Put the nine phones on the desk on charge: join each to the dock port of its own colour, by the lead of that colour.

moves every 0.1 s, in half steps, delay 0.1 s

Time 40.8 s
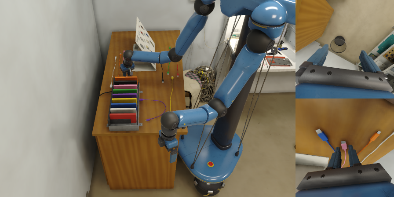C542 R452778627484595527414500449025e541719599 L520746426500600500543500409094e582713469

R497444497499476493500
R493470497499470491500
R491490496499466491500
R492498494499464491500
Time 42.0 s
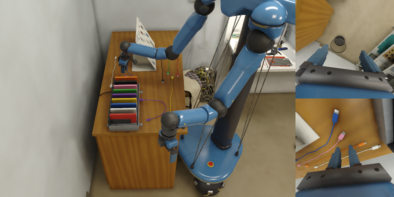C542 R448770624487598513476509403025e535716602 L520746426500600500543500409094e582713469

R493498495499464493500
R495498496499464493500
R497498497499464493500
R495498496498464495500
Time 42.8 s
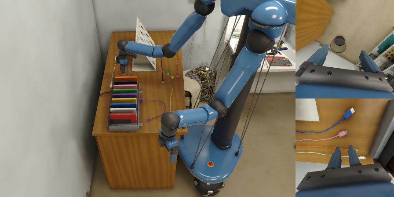C542 R446770622491600504533506406025e530713603 L520746426500600500543500409094e582713469

R499498497498464495500
R500498500497464497500
R500498500497464497500
R500498500497464497500
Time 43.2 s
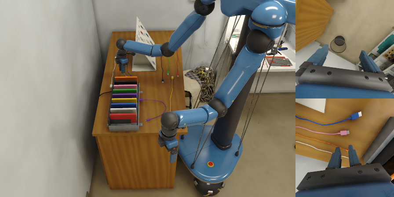C542 R446770622494600500558503419025e528712605 L520746426500600500543500409094e582713469

R500498500495464496500
R502498501495462496500
R502498501495462496500
R504498502494464498500
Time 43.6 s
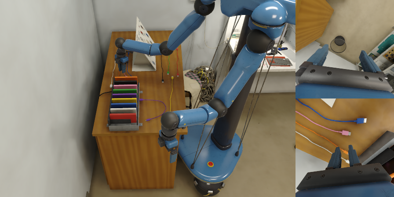C542 R446769622498600495579499439025e525710606 L520746426500600500543500409094e582713469

R504500502494464498500
R505500504494464498500
R505498504494464500500
R507498505494464500500
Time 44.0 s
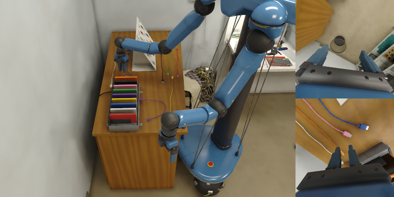C542 R447769623501600491593495463025e524709608 L520746426500600500543500409094e582713469

R507498505493464501500
R507500505491464501500
R508500508491464501500
R508498508493462501500
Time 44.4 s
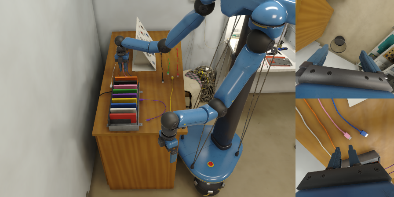C542 R449769624504599485599494490025e523707610 L520746426500600500543500409094e582713469

R508498506493464501500
R508500506491464501500
R510500508491464501500
R510498508492464503500
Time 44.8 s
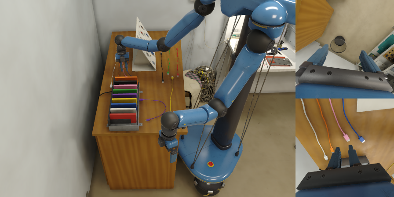C542 R450769626508598481598496519025e521706612 L520746426500600500543500409094e582713469

R510500507492464503500
R510500508493464501500
R508498508493466501500
R505498504496478500500
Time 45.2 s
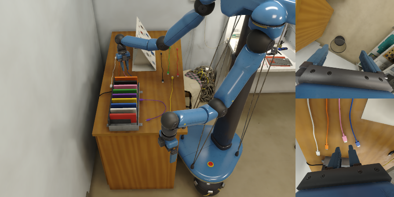C542 R452769627512597478589499545025e520705613 L520746426500600500543500409094e582713469

hold
R502500501500500500500
hold
R500504500
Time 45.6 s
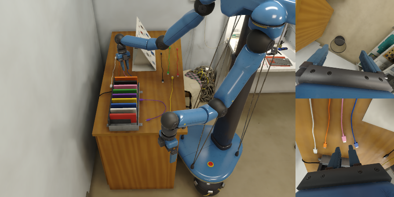C542 R453769628513597478588500548025e520705614 L520746426500600500543500409094e582713469

R500526500
R501548498500502500500
R500554500
R500548500499502502500
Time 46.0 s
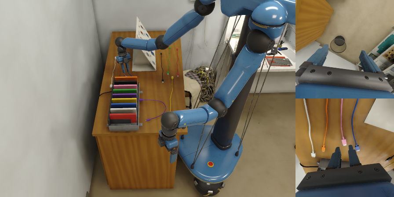C542 R453778627513597477588499547025e519703614 L520746426500600500543500409094e582713469

R500538500
R502530501
R502522501
R500516500
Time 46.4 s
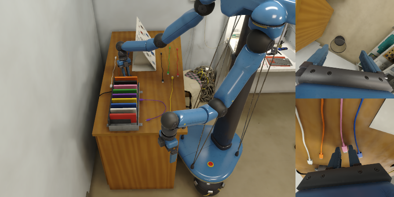C542 R453785627512597477589500547025e517701615 L520746426500600500543500409094e582713469

R500508500
R500502500
R500500500500500500475
hold
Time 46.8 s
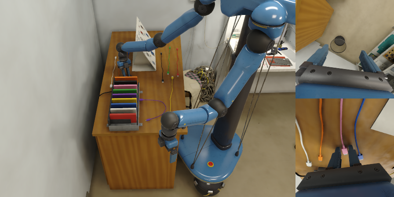C542 R453786627512597477589500547025e516700615 L520746426500600500543500409094e582713469

hold
hold
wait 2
R502498501
R498490504
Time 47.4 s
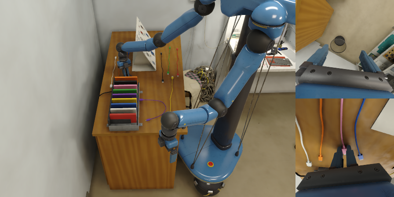C542 R453786627512597477589500547014e516700615 L520746426500600500543500409094e582713469

R498480506
R497468507
R496466509
R497476507
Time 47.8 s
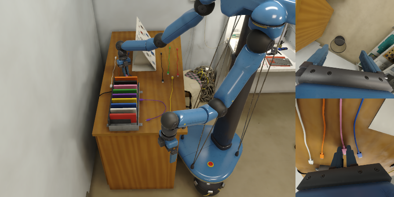C542 R452781629512597477589500547014e517701615 L520746426500600500543500409094e582713469

hold
hold
hold
hold
hold
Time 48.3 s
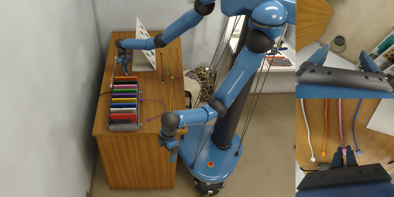C542 R452779629512597477589500547014e517701616 L520746426500600500543500409094e582713469

R500498500
R499498502
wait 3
R520492483509506493500
R539484464519514486500
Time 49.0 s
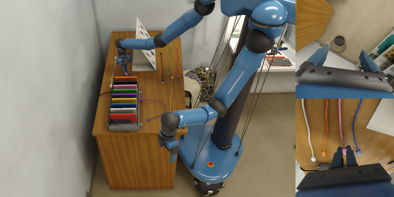C542 R452779629512597478589499546014e519703614 L520746426500600500543500409094e582713469

R550484458523520486500
R552486463524524490500
R553490468523526497500
R553490472522528500500
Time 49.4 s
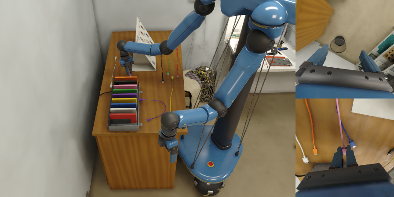C542 R463776621517598492594486530014e532714605 L520746426500600500543500409094e582713469

R554492471520530504500
R555492467517532505500
R557492463514532508500
R557492457511534509500
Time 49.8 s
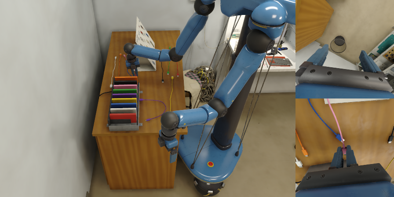C542 R474774614513599503599487505014e548721598 L520746426500600500543500409094e582713469

R561496448508534508500
R562500440502536505500
R561504432498536504500
R562506426496536500500
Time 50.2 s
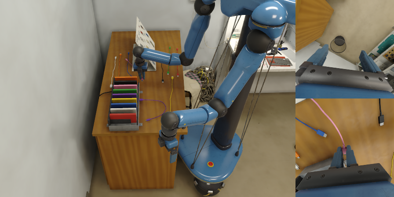C542 R488773602508600505597493478014e564725594 L520746426500600500543500409094e582713469

R562510420491534496500
R561512417490534493500
R558512418490534492500
R555510421489534489500
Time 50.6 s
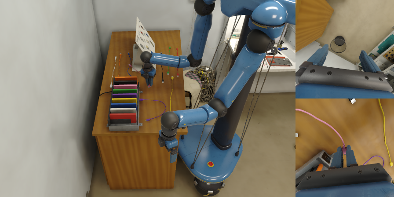C542 R501775584511599498588489453014e575726594 L520746426500600500543500409094e582713469

R550506423489534489500
R544502425492534488500
R537498429495534487500
R525492430498536490500
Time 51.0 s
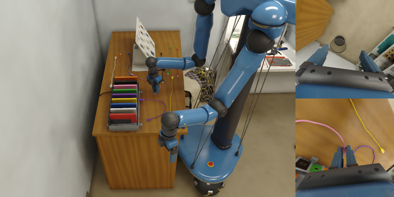C542 R512776568517598488572479433014e579726595 L520746426500600500543500409094e582713469

R512486436500536494500
R499482441503536499500
R485478448505536504500
R475478457506534507500
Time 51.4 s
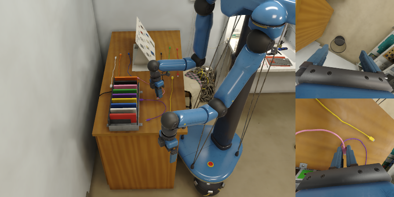C542 R514773554516598485550479416014e576726594 L520746426500600500543500409094e582713469

R465480466506532511500
R460480472506532516500
R454480481507530518500
R450480485508528523500
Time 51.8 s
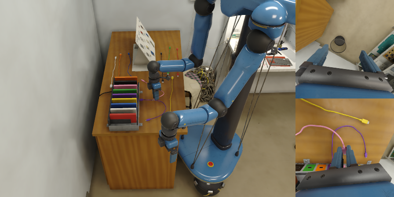C542 R506769547503599488529488405014e572726592 L520746426500600500543500409094e582713469

R449480492508528523500
R448480495507526525500
R444478500508524527500
R448480504506522526500
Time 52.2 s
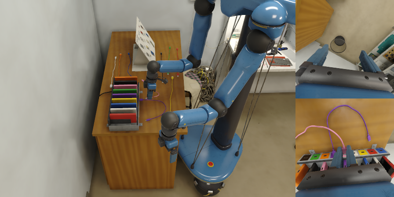C542 R494764545484599495510497401014e569725590 L520746426500600500543500409094e582713469

R469486502504512517500
hold
hold
hold
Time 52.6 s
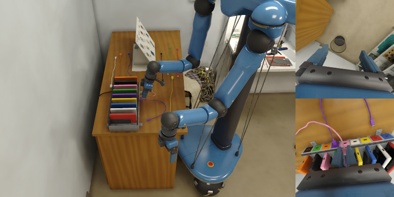C542 R488762546474596499503500400014e568725589 L520746426500600500543500409094e582713469

R500500500
R499506502
R499530502
R502556501
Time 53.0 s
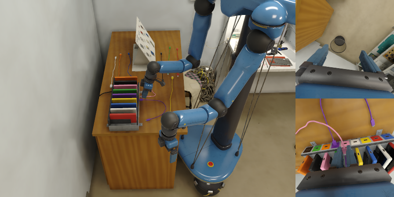C542 R488765546474597499503500400014e569725590 L520746426500600500543500409094e582713469

R502562501500502500500
R500554500
R500542500
R499530502
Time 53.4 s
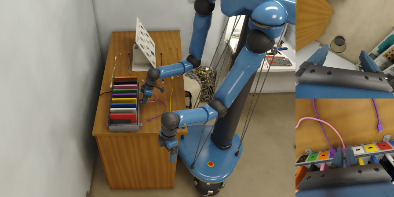C542 R488777546474597500502500400014e570725590 L520746426500600500543500409094e582713469

R497520501
R494514500
R491506501
R491500501
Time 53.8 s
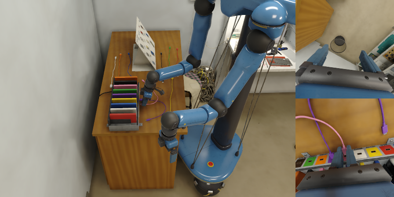C542 R487781546474597500502500400014e569725590 L520746426500600500543500409094e582713469

R494498500
R494498500
R489500500
R487500501499500502500
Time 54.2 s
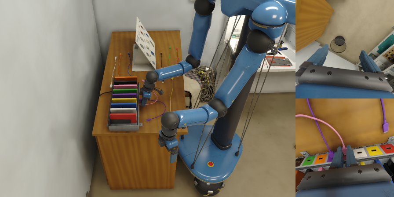C542 R486780546474597500502500400014e568725589 L520746426500600500543500409094e582713469

R485500500
R483500499500500504500
R480502500
R477500499500500506500
